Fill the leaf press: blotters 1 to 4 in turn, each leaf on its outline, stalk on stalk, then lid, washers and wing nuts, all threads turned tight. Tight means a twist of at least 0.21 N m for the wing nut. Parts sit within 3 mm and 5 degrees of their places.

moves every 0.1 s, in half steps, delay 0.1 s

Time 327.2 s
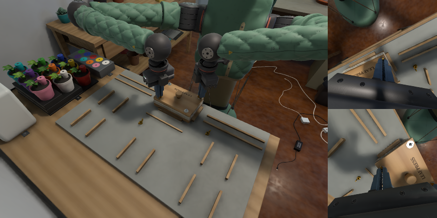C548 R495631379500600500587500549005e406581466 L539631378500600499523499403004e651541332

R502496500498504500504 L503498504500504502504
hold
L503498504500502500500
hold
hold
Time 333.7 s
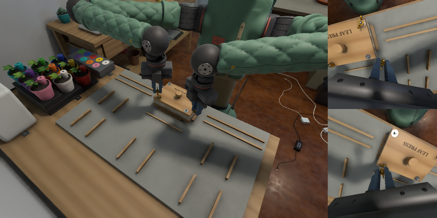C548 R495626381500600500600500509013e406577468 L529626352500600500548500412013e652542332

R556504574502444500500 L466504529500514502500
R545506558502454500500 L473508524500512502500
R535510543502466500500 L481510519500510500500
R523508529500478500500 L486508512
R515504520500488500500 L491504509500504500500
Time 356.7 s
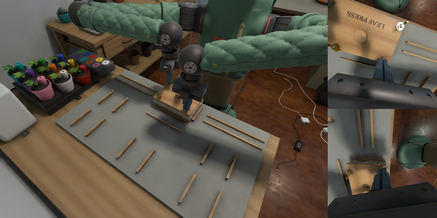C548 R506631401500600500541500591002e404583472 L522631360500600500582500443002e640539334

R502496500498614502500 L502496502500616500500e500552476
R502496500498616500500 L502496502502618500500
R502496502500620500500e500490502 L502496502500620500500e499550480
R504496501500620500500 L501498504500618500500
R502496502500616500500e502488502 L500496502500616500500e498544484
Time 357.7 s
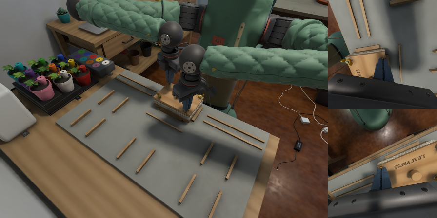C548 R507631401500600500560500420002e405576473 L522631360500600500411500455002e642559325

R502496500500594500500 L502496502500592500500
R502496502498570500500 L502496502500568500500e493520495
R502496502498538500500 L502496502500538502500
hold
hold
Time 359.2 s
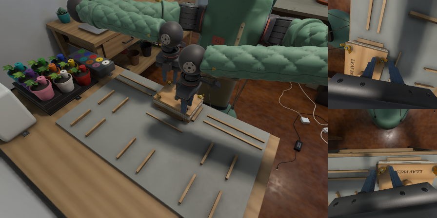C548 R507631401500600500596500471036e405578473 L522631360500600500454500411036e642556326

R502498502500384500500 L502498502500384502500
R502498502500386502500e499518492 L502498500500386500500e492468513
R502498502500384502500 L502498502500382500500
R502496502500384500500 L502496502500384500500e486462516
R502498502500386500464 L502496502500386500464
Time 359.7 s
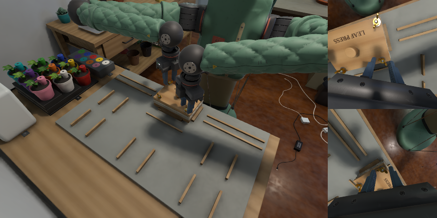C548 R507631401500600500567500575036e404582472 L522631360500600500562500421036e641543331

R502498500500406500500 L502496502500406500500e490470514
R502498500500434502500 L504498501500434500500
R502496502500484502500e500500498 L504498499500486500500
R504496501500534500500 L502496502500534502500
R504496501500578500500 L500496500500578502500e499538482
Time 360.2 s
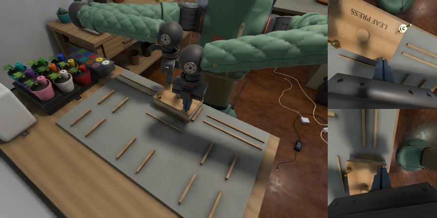C548 R506631401500600500530500595002e404584471 L522631360500600500588500453002e640538334

R502496500500602500500 L500496500500602500500
R502496500500616500500e500488502 L500496502500616500500e498554476
R502496500500618500500 L500496502500618502500e501552478
R502496500498618500500 L500496502500620502500
R502496500498616500500 L500496502500618502500e497548482
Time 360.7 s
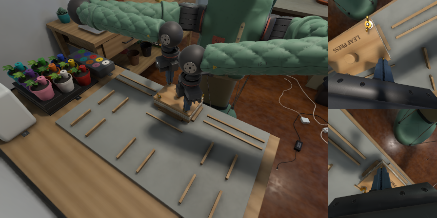C548 R507631401500600500594500533002e404580472 L522631360500600500516500401002e641548330

R502496500498618500500 L500496502500620502500
R502496500498618500500e502486502 L500496502500620500500e498546484
R502496500498618500500 L500496502500620500500
R502496500498618500500 L501496504500618500500e496542486
R502496500498616500500 L501496504502616502500
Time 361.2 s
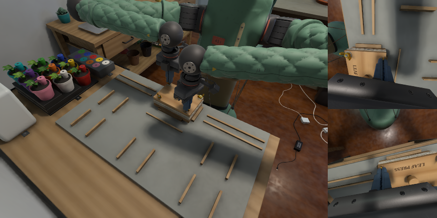C548 R507631401500600500568500427002e405576473 L522631360500600500416500445002e642560325

R502496500498610500500e502488500 L501496504500612500500e496538488
R502496500498592500500 L501496504500594500500
R502496500498566500534 L501496504500568500534e495524493
R502496500500516502500 L501496504502518502500
R504496499500466502500 L500496502500468502500e498498500
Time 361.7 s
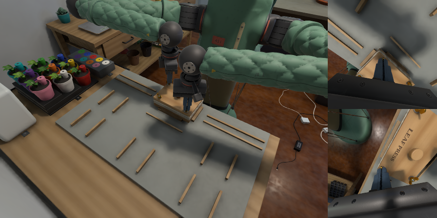C548 R506631401500600500507500400002e405574474 L522631360500600500400500510002e642565324

R504496501500422500500 L502496502500424500500
R502498502500398500500e497516496 L500496502500398500500e493476507
R500498502500384500500 L500496502500386500500
R502496502500382500500 L502494502500384502500e495472509
R504498501500384500500 L504496501500384500500
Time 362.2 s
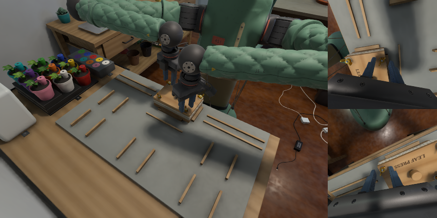C548 R506631401500600500576500435036e405576473 L522631360500600500422500438036e642559325

R504498499500384500500e499516494 L504496499500382500500e494470511
R502498500500382500500 L502500502500382500500
R502496502500384500500 L502496502500384502500e492466513
R502496502500386500500 L502496502500386500500
R502498502500382502500e499516494 L502494502500382500500e490466514
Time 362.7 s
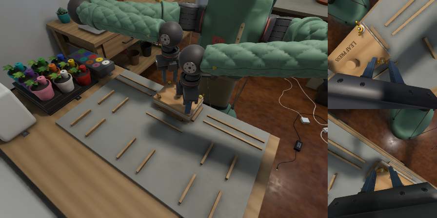C548 R507631401500600500595500533036e404580473 L522631360500600500515500401036e642550329

R502498502500384500500 L502498502500384500500e488468514
R504496501500390500464 L502498500500390502464
R504496499500406500500 L502496502500406502500e490472514
R502498500500436500500 L504498501500434500500
R502498502500480500500 L502496500500480500500
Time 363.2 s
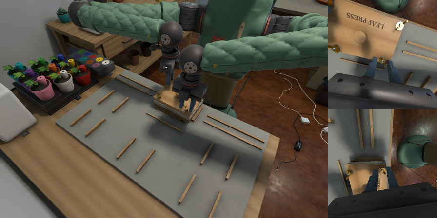C548 R507631401500600500531500595013e404583471 L522631360500600500588500453020e640540333

R502498502500522500500 L502496502500522500500
R502498502500540502500 L502496502500540500500
R502498502500538502500 L502496502500538500500e495520491
R502498502500524500500 L502496502500524500500
hold
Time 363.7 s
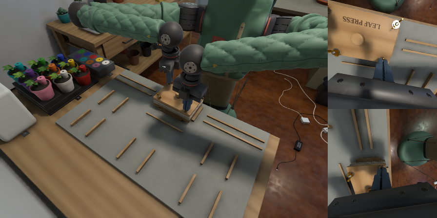C548 R507631401500600500546500589002e404583471 L522631360500600500579500439002e641541333

hold
R502498502500528500504e500498500 L500496502500528500504
R502498502500558500500 L500496502500558500500
R502498502500580500500 L502496502500580502500e499542482
R503498504500594500500e502490502 L502498502502594502500
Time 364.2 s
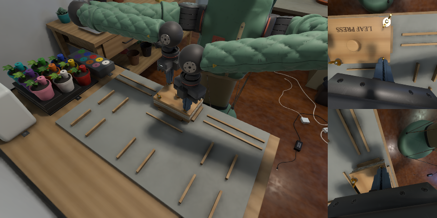C548 R506631400500600500569500572002e404582472 L522631360500600499559499419002e641543331

R503498504500598500500 L502496502502600500500
R503498504500596500500 L500496502500598500500e494540485
R503498504500590500500 L500496502500590500500
R503498504500578500500 L500496502500576500500
R505498503500562500500 L502496502500558500500e497528490
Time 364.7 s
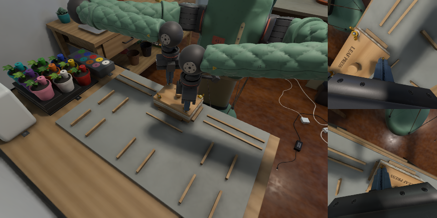C548 R506631400500600499600500494003e404579473 L522631360500600500474500403002e642554327

R505498503502544500504e500494498 L502498502500540502500
R503498504502526500500 L502496502500522502500
hold
R503498504500504500504
hold
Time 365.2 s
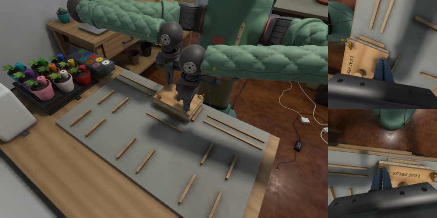C548 R507631401500600500597500474004e405578473 L522631360500600500456500410002e642555327

hold
hold
R502498502500524500532 L502496502500520500500
R502498502500544500500 L502496502500542500500
R502496502500548500500 L502496502500548500500
R502496502500540500500 L502496502500540500500e495516495
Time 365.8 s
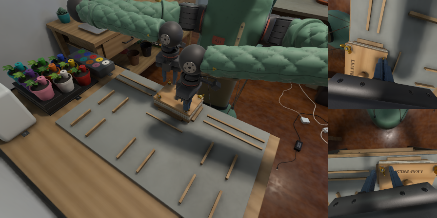C548 R506631401500600500590500456036e405578473 L522631360500600500441500419002e642557326

R502496502500524500500 L502496502500524500500
R504496501500510500500
hold
R502498500
hold
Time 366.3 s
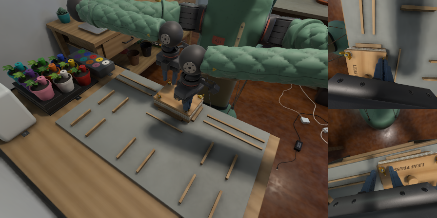C548 R507631401500600500582500443036e405577473 L522631360500600500430500429002e642558326

hold
R502496502500522500500 L502496502500522500500
R504496501500542500500 L502496502500542500500
R504496501500546500500e502494498 L502496502500548500500e495520495
R502498502500538500500 L502496502500540500500
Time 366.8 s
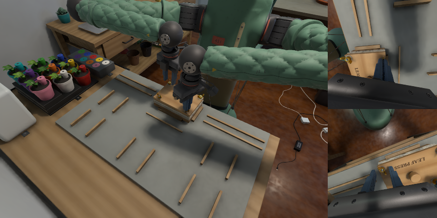C548 R507631401500600500570500429036e405577473 L522631360500600500418500443002e642560325

R502498502500524500500 L502496502500524500500
hold
R502496500
hold
R502494502 L502496502500502502500
R501480504 L502496502500514502500
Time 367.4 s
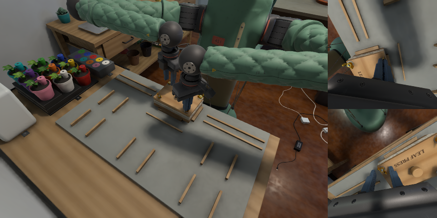C548 R507631401500600500560500420036e405576474 L522631360500600500410500456002e642561325

R495460507500500502508 L502496502500528500500
R487430510 L502496502500546500500e493518495
R482410515500500500517 L500496502500558500500
R475402522 L502496502500566500500
R469412525500500500509e495480549 L502496502500566500500e495524495
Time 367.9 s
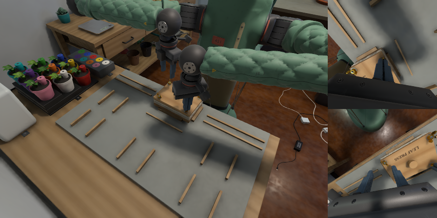C548 R504619403500600500560500420053e405571478 L522631360500600500401500484002e642563324

R465440525 L502496502500566502500
R465468525500500500506 L500496502500568502500
R469488523 L502496502500568500500e495522495
R477496520 L502496502500566500500
R486498514 L502496502500556500500
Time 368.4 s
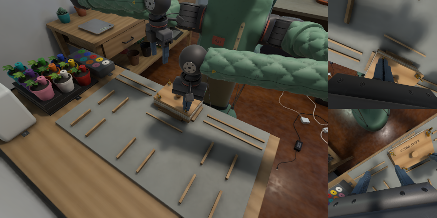C548 R495606409500600500560499420068e403570492 L522631360500600500409500542003e642568323

R493498507 L502496502500542500500
R498496502 L502496502500522500500
L502496502500510500504
hold
R502498502
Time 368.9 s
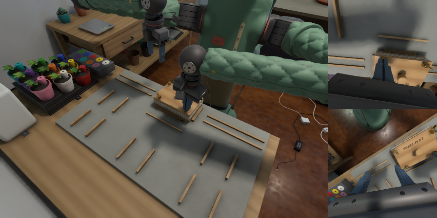C548 R492606411500600500560500420068e403571495 L522631360500600500425500566003e642570322

hold
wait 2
L502496502500514502500e498506498
L502496502500526500500
L502496502500530500500
L502496502500528500500
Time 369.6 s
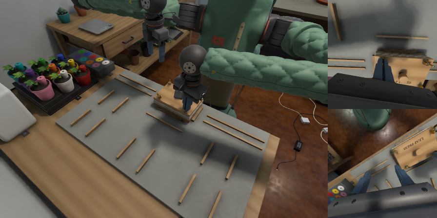C548 R492606411500600500560500420068e403571496 L522631360500600500431500572004e642570322

L502496502500518502504
hold
L502496502500504500500
hold
L502496502500504500500
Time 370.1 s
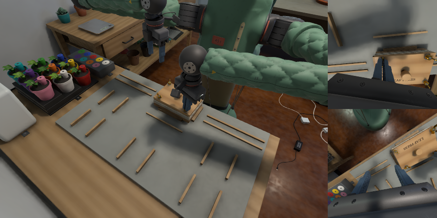C548 R492606411500600500560500420068e403571496 L522631360500600500440500580005e642572322

hold
hold
L502496502500504500520
hold
hold
hold
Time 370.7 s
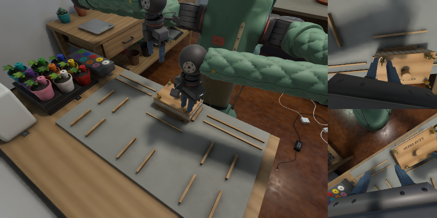C548 R492606411500600500560500420068e403571496 L522631360500600500441500581025e642571322

L504488499500500500503
L510472497
L519446491500500500512e517476506
L530418483e530462510
L537400478500500500513e540460510
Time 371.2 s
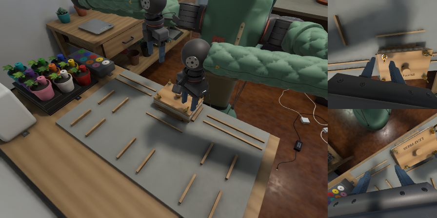C548 R492606410500600500560500420068e403571495 L524624358500600500441500581040e644569323

L541404476e542472508
L541428474500500500513e539482506
L541456474e539494504
L535482478500500500505e531504501
L528494486
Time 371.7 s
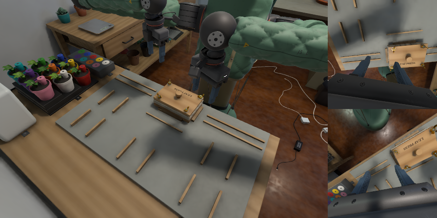C548 R492606411500600500560500420068e403572496 L535606351500600500441500581071e658561325

L515496494
L508498497
hold
L502498502
hold
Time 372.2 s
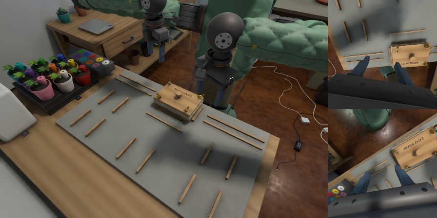C548 R492606411500600500560500420068e403572496 L537606350500600500441500581071e660561325

hold
hold
hold
hold
hold
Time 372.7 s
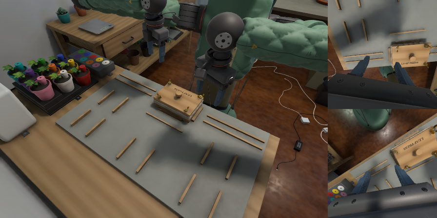C548 R492606411500600500560500420068e403571496 L537606350500600500441500581071e660561325

done
